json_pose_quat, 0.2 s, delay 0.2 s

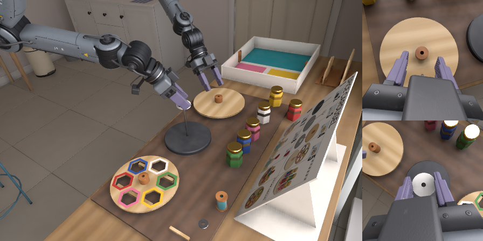R 201 -22 936, 41 39 -83, 69 -73 0, 43. L 173 222 853, 59 -24 -77, -38 -92 0, 54. Base. Camera 631 -571 1402, -50 61 -62, 82 57 -10
{"right": {"position": [0.201, -0.022, 0.936], "rotation": [0.110, -0.888, -0.352, -0.273], "gripper": 0.043}, "left": {"position": [0.173, 0.222, 0.853], "rotation": [0.066, 0.922, -0.185, 0.334], "gripper": 0.054}, "base": [0.000, 0.000, 0.000]}

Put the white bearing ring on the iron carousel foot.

{"right": {"position": [0.202, -0.021, 0.927], "rotation": [0.110, -0.889, -0.352, -0.272], "gripper": 0.034}}
